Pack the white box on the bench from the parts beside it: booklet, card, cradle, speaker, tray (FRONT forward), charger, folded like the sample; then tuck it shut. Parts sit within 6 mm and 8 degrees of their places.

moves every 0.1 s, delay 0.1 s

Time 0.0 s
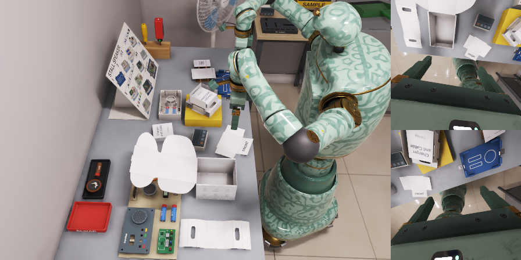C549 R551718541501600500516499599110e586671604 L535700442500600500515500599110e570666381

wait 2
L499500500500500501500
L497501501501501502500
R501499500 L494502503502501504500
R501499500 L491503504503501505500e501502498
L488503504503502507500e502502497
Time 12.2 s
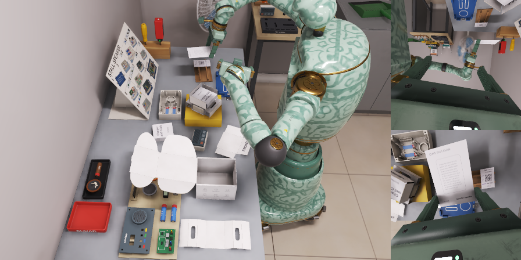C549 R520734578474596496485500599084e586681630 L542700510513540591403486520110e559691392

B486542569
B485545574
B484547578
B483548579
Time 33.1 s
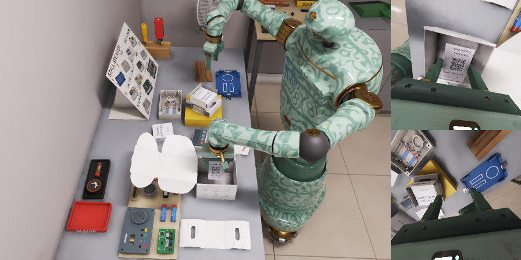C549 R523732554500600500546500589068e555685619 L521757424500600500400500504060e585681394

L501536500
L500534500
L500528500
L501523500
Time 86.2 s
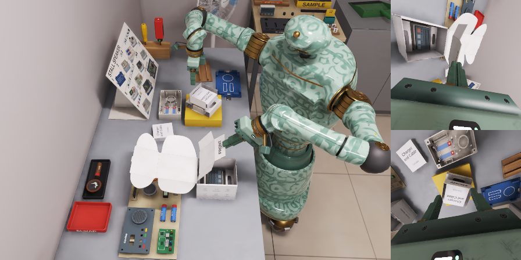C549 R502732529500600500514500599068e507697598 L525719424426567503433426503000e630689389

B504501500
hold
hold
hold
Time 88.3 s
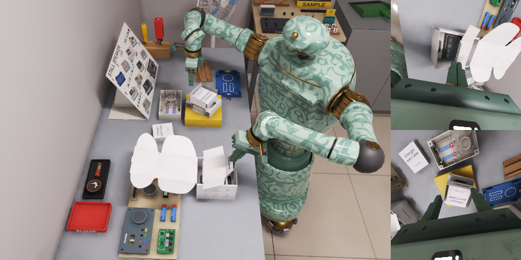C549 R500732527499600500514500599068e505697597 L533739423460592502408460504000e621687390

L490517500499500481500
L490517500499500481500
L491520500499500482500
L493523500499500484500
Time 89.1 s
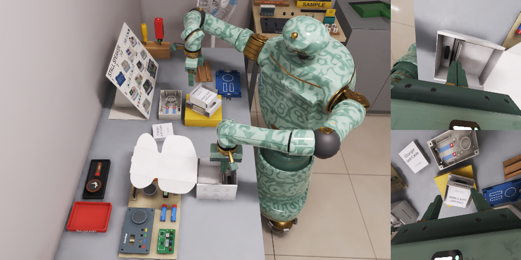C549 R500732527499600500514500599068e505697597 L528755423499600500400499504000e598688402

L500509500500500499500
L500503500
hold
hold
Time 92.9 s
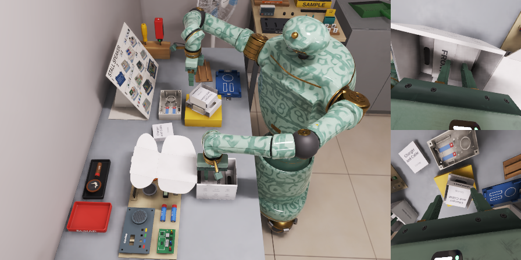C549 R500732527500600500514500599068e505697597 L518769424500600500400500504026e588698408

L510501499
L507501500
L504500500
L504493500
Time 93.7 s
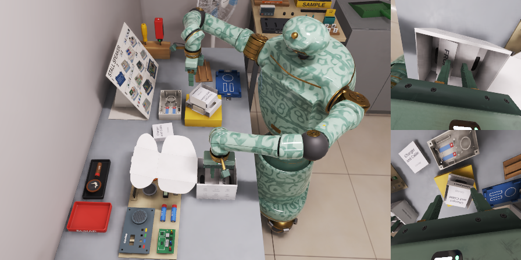C549 R500732527500600500514500599068e505697597 L524764423499600500400499504026e593694404

L520483500
L512480500
L503478500
L499485500
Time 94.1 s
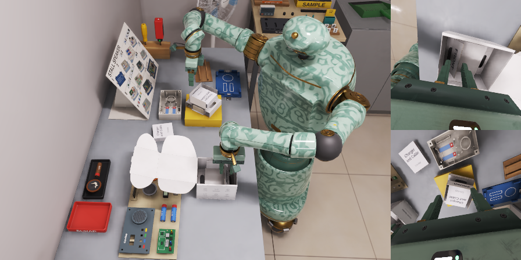C549 R500732527500600500514500599068e505697597 L531755423499600500400499504026e600688401

hold
hold
hold
hold
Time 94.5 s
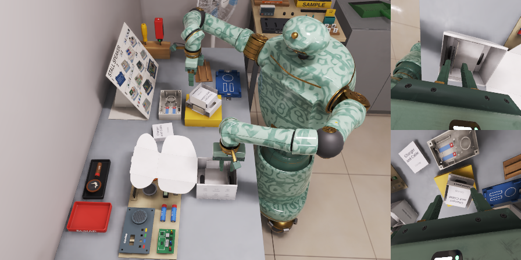C549 R500732527500600500514500599068e505697597 L530753423500600500400500504026e600687401

hold
hold
hold
hold
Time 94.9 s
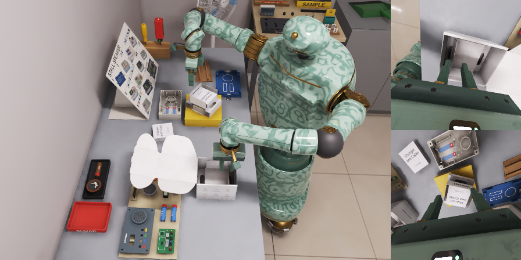C549 R500732527500600500514500599068e505697597 L530753423500600500400500504026e600687401

hold
hold
hold
hold
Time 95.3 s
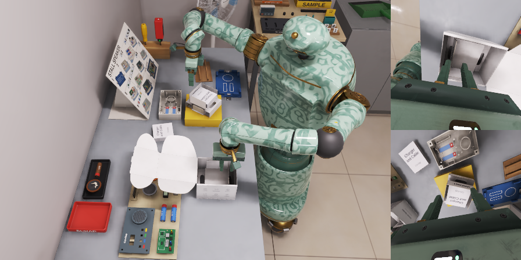C549 R500732527500600500514500599068e505697597 L530753423500600500400500504026e600687401

R493506492500508500536 L504486499
R484512483500517500500 L510473497
R478517477500523500500 L523464492
R476518475500526500500 L537462487
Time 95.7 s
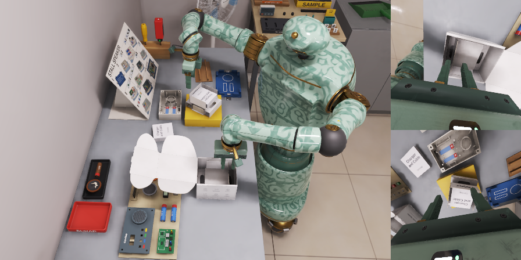C549 R497735524500600500526500597068e503697594 L532747422500600500400500504026e602684401

R476519474499528500500 L548467484
R475519473499528500500 L555475482
R474519473500527500500 L559484481
R474519473500527501500 L560491481
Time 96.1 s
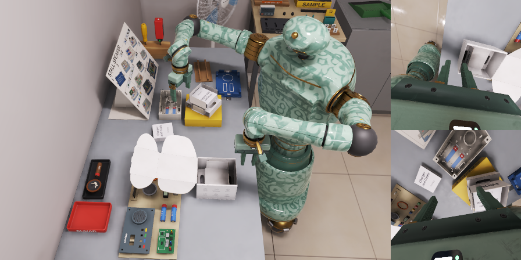C549 R485744512501600500564499577104e497701580 L553733415499600500400499504026e627676393

R475519473499528501500 L561496480
R475519473499528501500 L562499480
R474519473500527501500 L561500480
R475519474500526501500 L557501481
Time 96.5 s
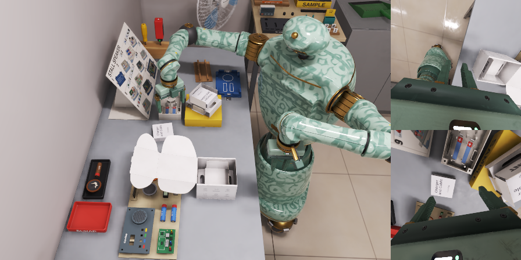C549 R476751502501600501587499550104e495704571 L575732407499600500400499504026e647679389

R477518477499524500500 L549501484
R481514481499520500500 L538500489
R489508489499512501500 L522500494
L508500498
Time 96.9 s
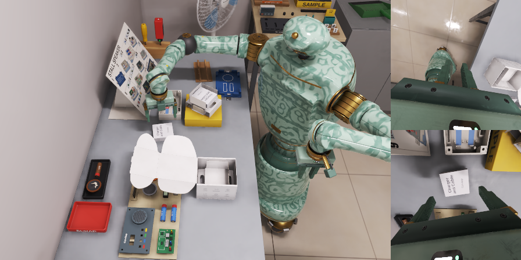C549 R466759492501600501599499516104e493709558 L597732400499600500400499504026e669688390

hold
R500499501500500500500
hold
hold
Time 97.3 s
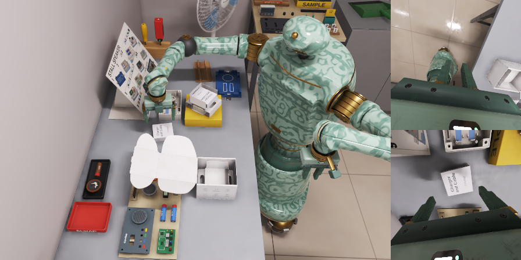C549 R465759491500600500599500514104e493709558 L598732400500600500400500504026e669688390

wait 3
R500499500
hold
hold
R501508501
R502519502
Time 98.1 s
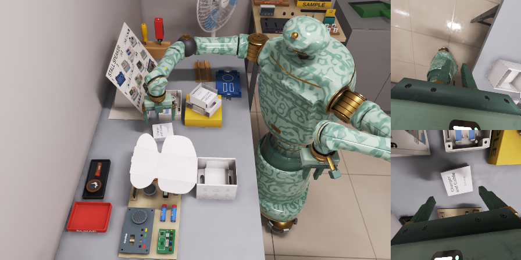C549 R465759491500600500599500514104e493709558 L598732400500600500400500504026e669688390

R503528504
R504531504
R504528503
R502522502
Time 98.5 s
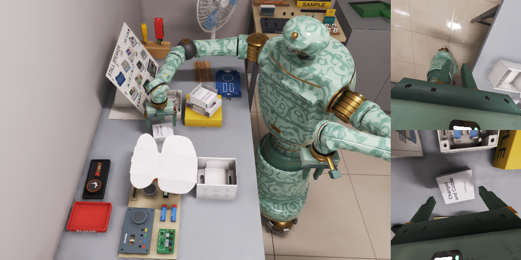C549 R467772493500600500599500514104e494716560 L598732400500600500400500504026e669688390

R501517501
R501514501
hold
R500502501
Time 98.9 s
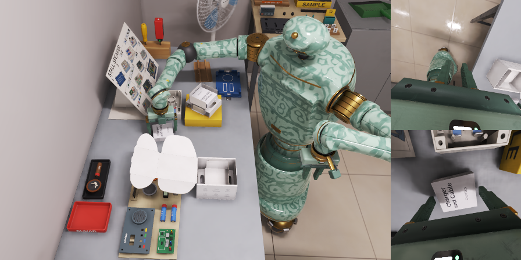C549 R467778493500600500599500514104e494719560 L598732400500600500400500504026e669688390

hold
R501500500500500500483
hold
hold
hold
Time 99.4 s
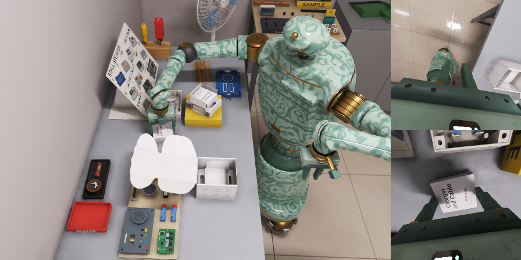C549 R467778493500600500599500514089e494719560 L598732400500600500400500504026e669688390

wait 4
R500485501
R501470500500499500500
R502456497500498501500
R504449494500496500500
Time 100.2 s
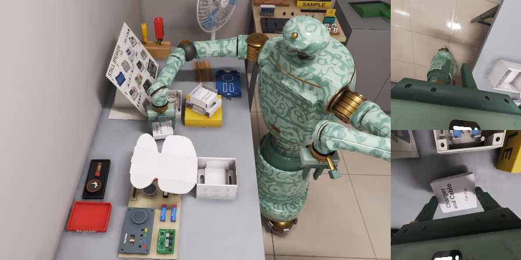C549 R467771493500600500599500515089e493713560 L597732400500600500400500504026e669688390

R506445491500494500500
R509445488500492500500
R511447485500491500500
R513451481500490500500
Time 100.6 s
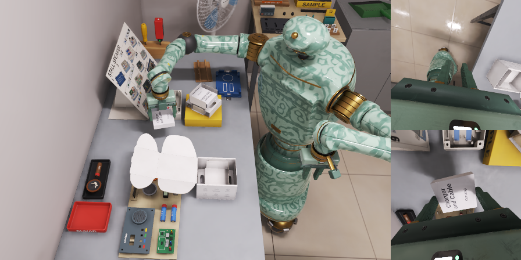C549 R470748488500600500597500524089e494700555 L598732400500600500400500504026e669688390

R520464472500491500500
R528480463500492500500
R533492458500492500500e506498462
R535498457500491500500
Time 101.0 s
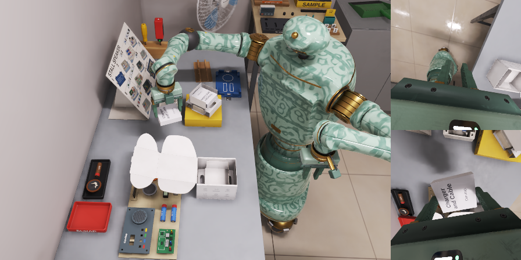C549 R477736478500600500594500535089e496694546 L598732400500600500400500504026e669688390

R537500458500491500500
R538500460500492500500
R540499462500492500500
R541500463499492500500
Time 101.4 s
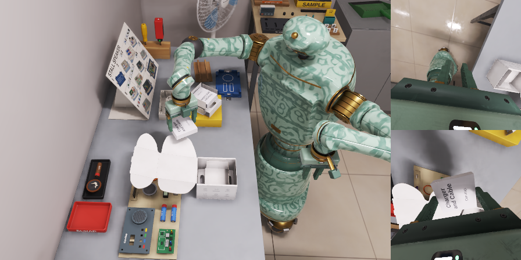C549 R494735458500600501588500548089e502693526 L598732400500600500400500504026e669688390

R542500464499492500500
R542500467499491500500
R536499473500493500500
R527499480500495500500
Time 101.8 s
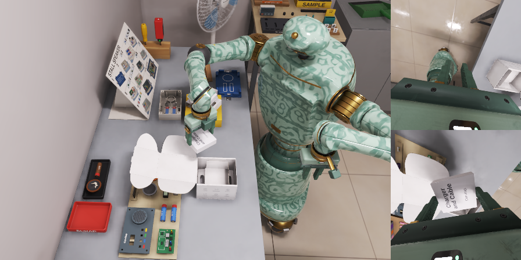C549 R509736444500600500582500557089e507693516 L598732399500600500400500504026e669688390

R514499490499497500500
R505499497
hold
hold
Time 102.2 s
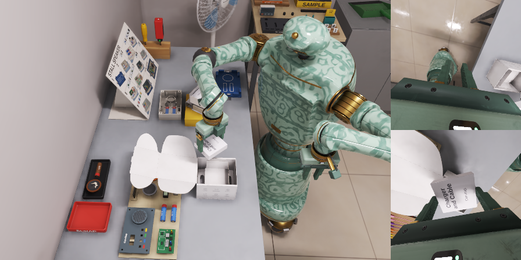C549 R517735439500600500579500561089e511692510 L598732399500600500400500504026e669688390

hold
B500503497
B500509492
B500516486
B501523481
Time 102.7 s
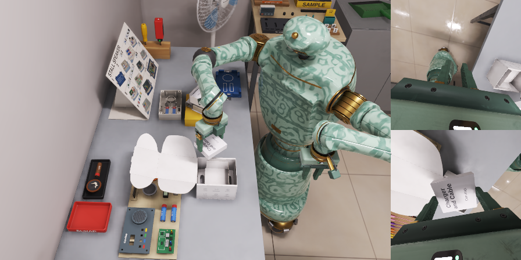C549 R516735439500600500580500560089e512692510 L597732399500600500400500505026e669688388

B501529475
B502535469
B502540465
B502545461
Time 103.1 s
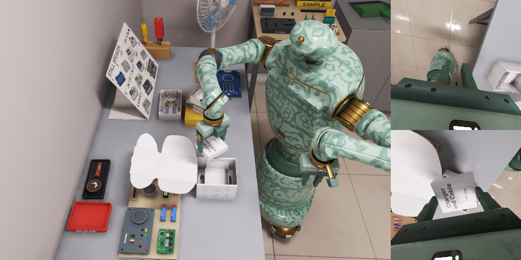C549 R517735437500600500584500555089e518692509 L595732392500600500401500512026e665688376

B502550457
B503553454
B504556452
B504559449
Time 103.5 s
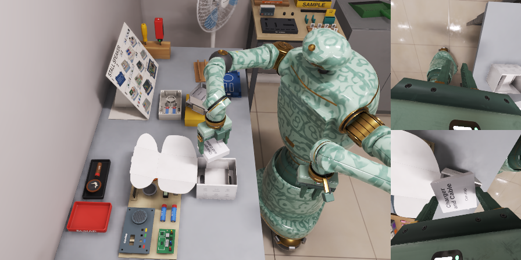C549 R519735434500600500590500544089e528692505 L590732380500600500403500524026e658688355

B504560448
B503560448
B503560448
B504560447
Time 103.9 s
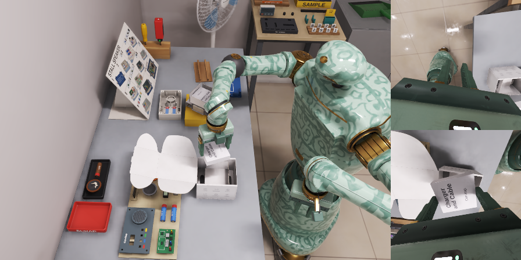C549 R520735430500600500596500528089e543692497 L581732364500600500408500540026e642688326

B504558449
B503556452
B503554454
B503550457
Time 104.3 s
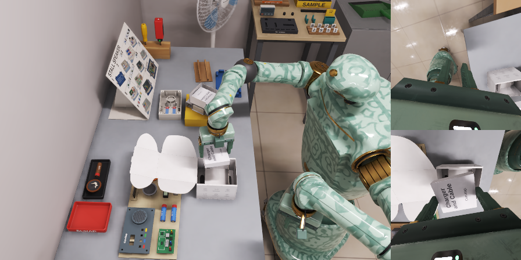C549 R520735426500600500599500514089e552692490 L571732352500600500415500553026e626688306

B503545461
B502540466
B501535470
B501529474
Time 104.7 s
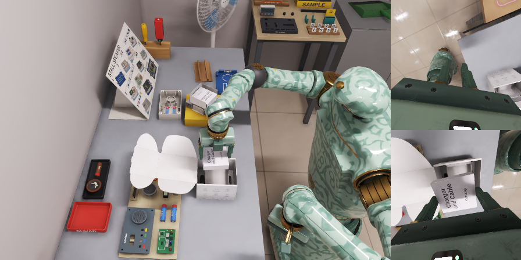C549 R520735423500600500600500503089e559692483 L562732344500600500422500562026e613688292

B501522480
B500516486
B500509492
hold
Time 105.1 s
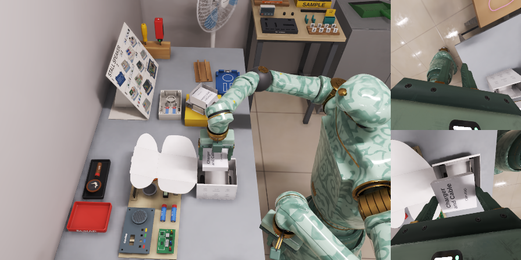C549 R520736422500600500600500497089e561692481 L558732341500600500425500566026e607688288

hold
hold
hold
hold
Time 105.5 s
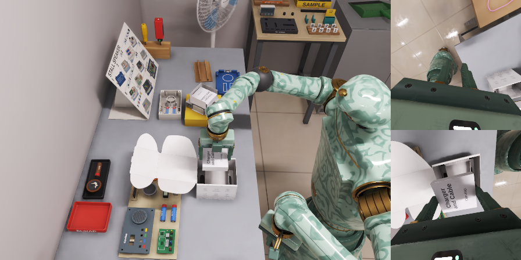C549 R520735422500600500600500497089e561692481 L557732341500600500425500567026e606688287

R500509502
R500518504
R500522505
R500519504500501500500
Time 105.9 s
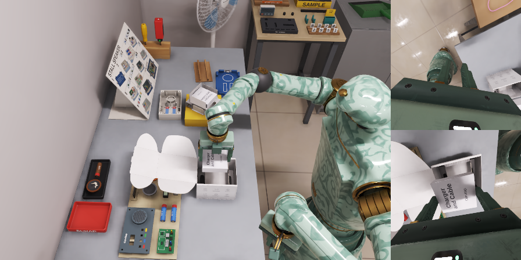C549 R520740423500600500600500497089e561696483 L557732340500600500425500567026e606688287

R501511503
hold
hold
hold
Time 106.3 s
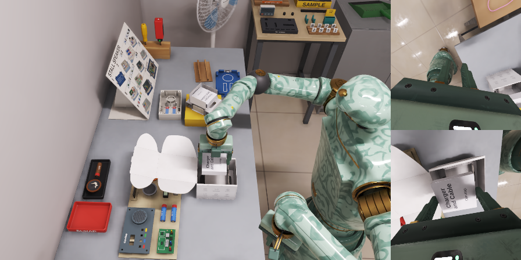C549 R520745424500600500600500496089e560698484 L558732340500600500425500567026e606688287

R500499500
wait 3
R500511500
R500523500
R499532500
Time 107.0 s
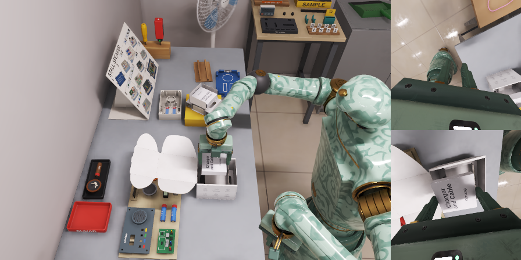C549 R520746424500600500600500496089e560699484 L558732340500600500425500567026e606688287

R499533500
R501530500
R503524500
R504519500
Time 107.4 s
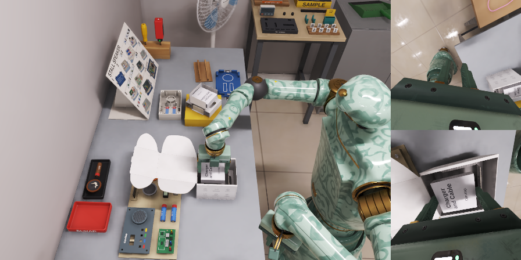C549 R520761424500600500600500496089e560709485 L557732340500600500425500567026e606688287

R504515500
R503508501
R502502501501500500504
hold
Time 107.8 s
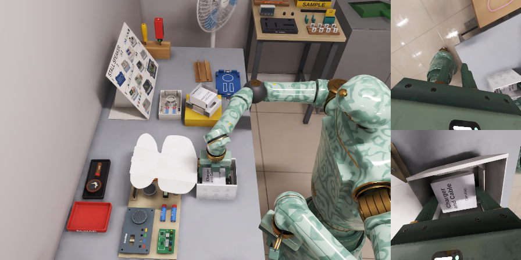C549 R521766424500600500600500496089e560711485 L557732340500600500425500567026e606688287

R501499499500500500500
R500499500
hold
hold
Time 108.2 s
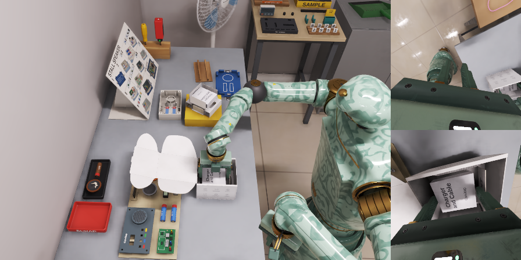C549 R521766424500600500600500496093e560711485 L558732340500600500425500567026e606688287

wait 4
R501491500
R502483500e500494500
R502479500
R502481500
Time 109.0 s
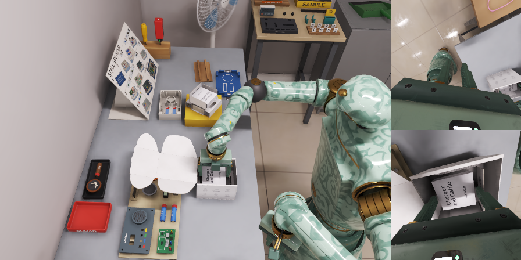C549 R521763424500600500600500496093e560710485 L557732340500600500425500567026e606688287

R503485500
R506490500500500500517
R507495500
R506498500
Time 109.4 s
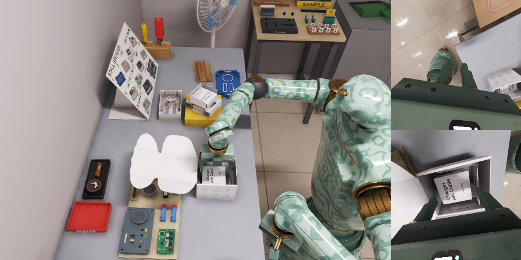C549 R523757424500600500600500496108e560706486 L558732340500600500425500567026e606688287

R504501499
R502505499
R500509500
R500512500
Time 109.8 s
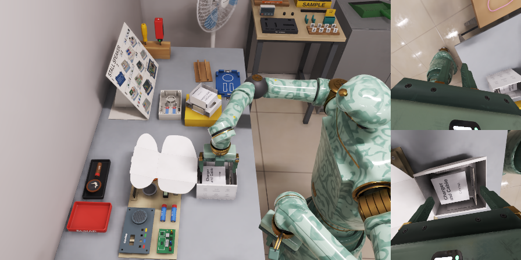C549 R524758424500600500600500496110e560707486 L558732340500600500425500567026e606688287

R499511501
R498509501
R497507500
R497506500
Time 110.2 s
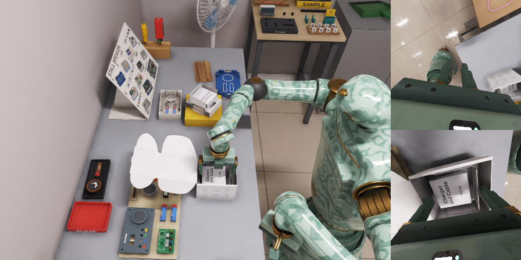C549 R523762424500600500600500496110e560709486 L558732340500600500425500567026e606688287

R498506500
R499506500
R501506500
R502506500
